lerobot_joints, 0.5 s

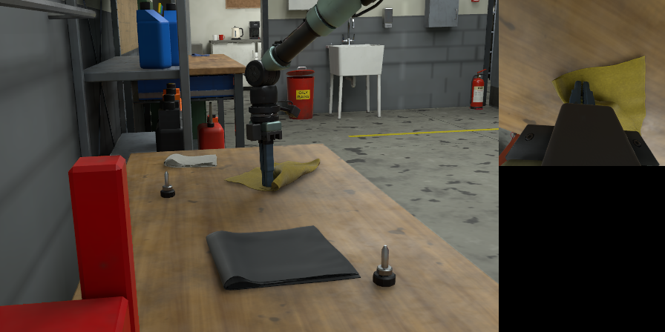R joints -47 82 131 107 -65 -58 -70, 383 -2 765, 1 6 -100, -4 -100 -6, 3. Torso joints 630. Camera 1037 1028 1104, -49 -84 -24, -86 51 -3
{"j1.pos": -46.9, "j2.pos": 82.3, "j3.pos": 130.8, "j4.pos": 107.4, "j5.pos": -65.2, "j6.pos": -57.8, "j7.pos": -69.6, "grip.pos": 4, "t1.pos": 629.8}

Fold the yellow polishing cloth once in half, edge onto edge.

{"j1.pos": -46.8, "j2.pos": 82.8, "j3.pos": 131.5, "j4.pos": 107.3, "j5.pos": -64.7, "j6.pos": -58.5, "j7.pos": -70.3, "grip.pos": 27, "t1.pos": 629.3}
